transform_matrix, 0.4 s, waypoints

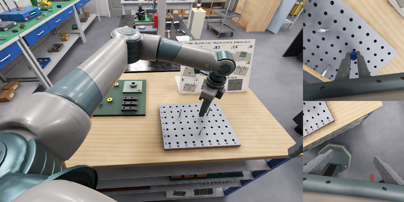R 453 -262 224, 0 0 -100, 0 -100 0, 128. L 624 51 63, 0 0 -100, 99 -14 0, 18. Base. Head 31 45. Camera 126 40 572, 60 36 -71, 51 -86 0
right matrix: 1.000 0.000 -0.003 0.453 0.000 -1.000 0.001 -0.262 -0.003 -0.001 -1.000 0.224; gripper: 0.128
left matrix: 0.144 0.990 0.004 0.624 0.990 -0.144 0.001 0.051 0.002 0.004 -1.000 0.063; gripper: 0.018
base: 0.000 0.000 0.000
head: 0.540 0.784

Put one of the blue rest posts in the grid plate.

right matrix: 1.000 0.000 -0.002 0.453 0.000 -1.000 0.000 -0.262 -0.002 0.000 -1.000 0.224
left matrix: 0.144 0.990 0.004 0.629 0.990 -0.144 0.001 0.058 0.002 0.004 -1.000 0.061; gripper: 0.000
